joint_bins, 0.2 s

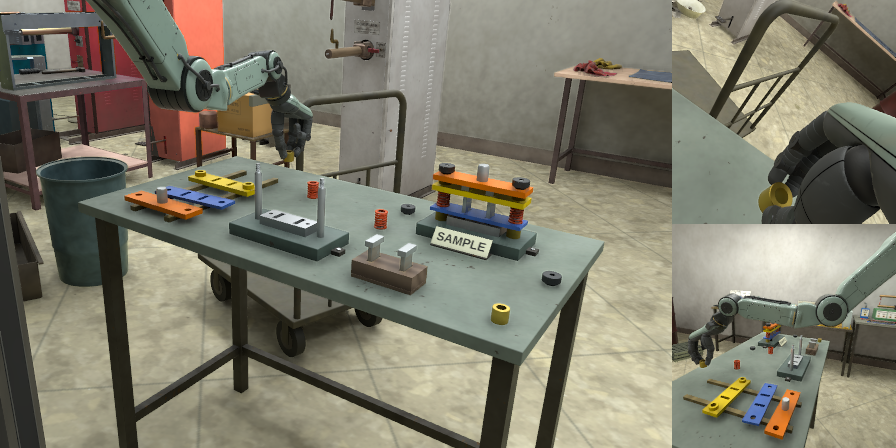R joints -56 36 59 -9 -59 16, 503 606 83, 1 1 -100, 74 67 1, 20, tips 20 35 148, 31 74 150, 8 74 150, -13 49 72. Torso joints 708. Base. Camera 218 -998 507, 24 90 -36, 97 -24 4

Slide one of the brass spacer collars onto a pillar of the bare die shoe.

130 113 166 131 105 122 11 128 128 128 128 128 128 128 128 128 128 129 126 128 128 128 128
